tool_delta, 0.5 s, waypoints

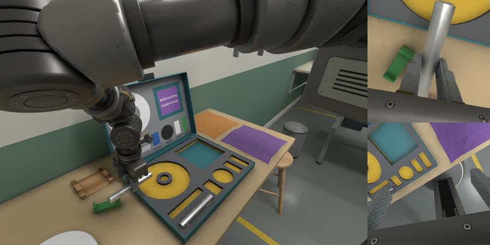R 246 86 733, 0 100 0, 90 0 43, 110. L -156 446 420, -7 99 7, 72 10 -68, 21. Base. Camera 546, 1 47 88, 100 -2 0

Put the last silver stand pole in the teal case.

R500500500 L600607504491500500495 B500500500
